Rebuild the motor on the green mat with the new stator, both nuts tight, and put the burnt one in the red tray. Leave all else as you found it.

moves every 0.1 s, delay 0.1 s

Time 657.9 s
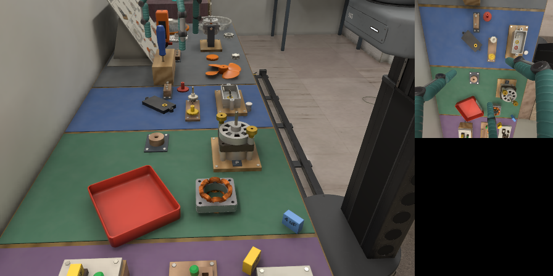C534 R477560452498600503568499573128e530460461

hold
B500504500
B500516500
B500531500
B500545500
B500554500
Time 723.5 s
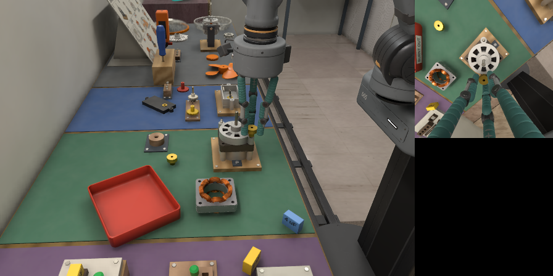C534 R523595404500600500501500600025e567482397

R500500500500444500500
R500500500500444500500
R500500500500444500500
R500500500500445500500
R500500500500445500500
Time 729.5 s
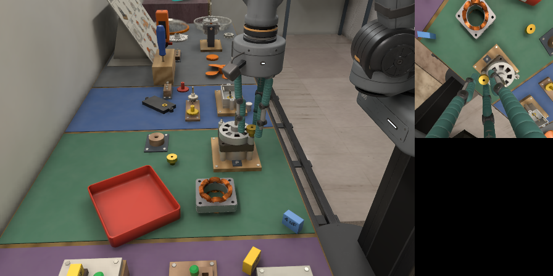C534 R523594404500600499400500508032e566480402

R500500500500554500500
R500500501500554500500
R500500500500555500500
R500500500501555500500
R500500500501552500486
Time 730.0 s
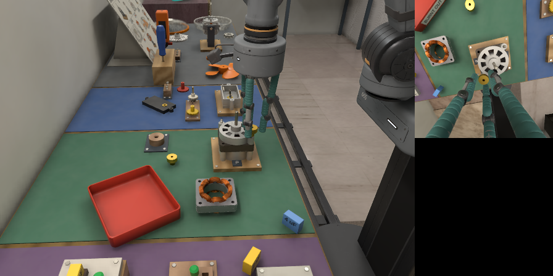C534 R523594404500600499456501590032e567481399

R500500500500534500500
R500500500500509500500
R500500500500480500500
R500500500500456500500
R500500500500446500500
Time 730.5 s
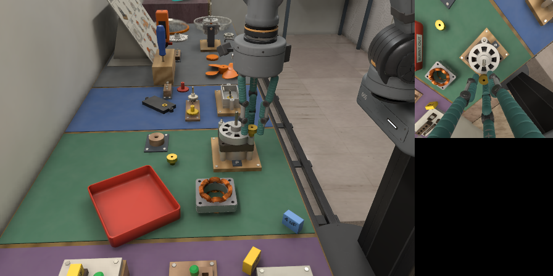C534 R523594404500600500499500600025e567481397

R500500500500444500500
R500500500500444500500
R500500500500444500500
R500500500500444500500
R500500500500444500500
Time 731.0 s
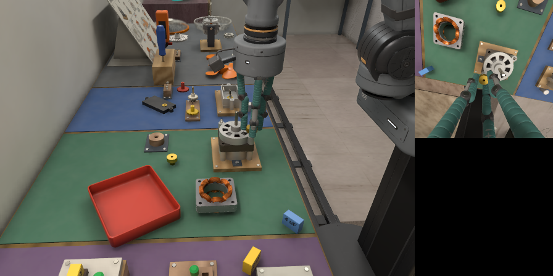C534 R523594404500600500415500553025e566481400

R500500500500445500500
R500500500500445500500
R500500500500445500500
R500500500500445500500
R500500500500444500500
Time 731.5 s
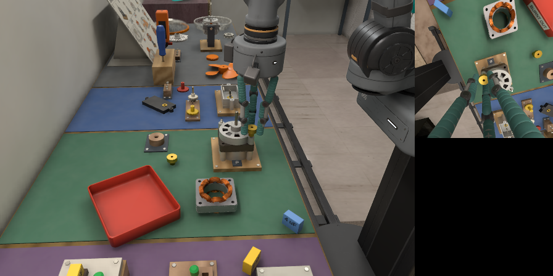C534 R523594404500600500417500445025e566480404

R500500500500444500500
R500500500500445499500
R500500500500444499500
R500500500500444500500
R500500500500444500500
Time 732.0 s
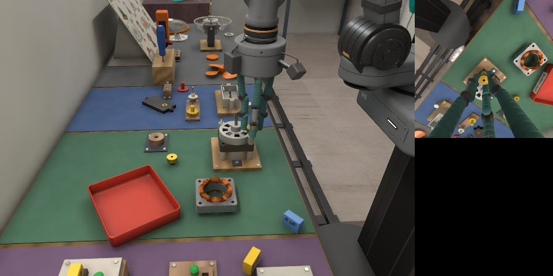C534 R523594404500600501506501400025e565480408

R500500500500444500500
R500500500500445499500e498500506
R500500500500445499500
R500500500500444500500
R500500500500444500500
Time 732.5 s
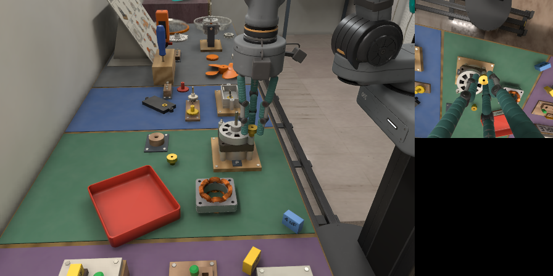C534 R523594404500600500589500454025e564480412

R500500500500445500500
R500500500500445500500
R500499500500444500500
R500499500500444500500
R500499500500445500500
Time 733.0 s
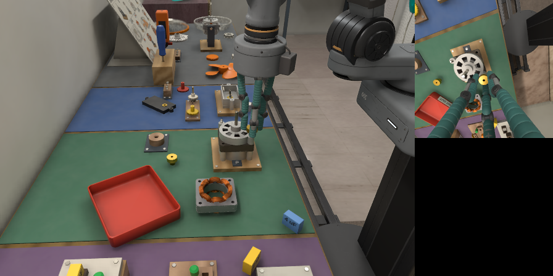C534 R523594404500600501589500545025e564480417

R500498500500445499500
R500498500500449499500
R500499500500468500500
R500500500499488500500
hold
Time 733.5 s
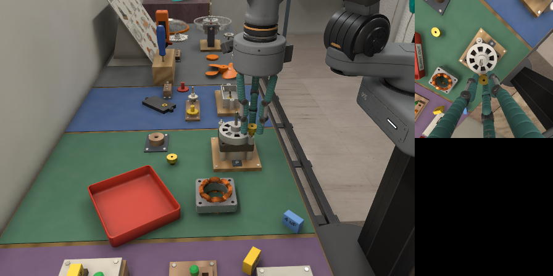C534 R523594404500600501510499599025e563480420

R500500500500500500500
hold
hold
R500492500500504500500
R500483499500509500500
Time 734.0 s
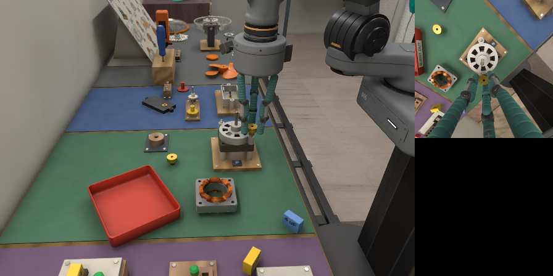C534 R523594404500600500508500600025e563480421

R502479493500521500500
R504483484500534500500
R506497473500544500500e505499478
R508513465500550500500
R508527466500554500500
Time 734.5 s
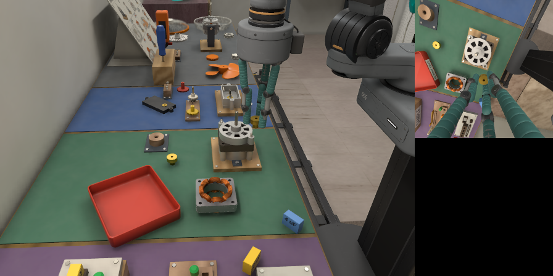C534 R524586397500600500553500584025e568479417

R506535474500554500500
R504541484499552500500
R502544491499548500500
R501536496499536501500
R500526500500523501500
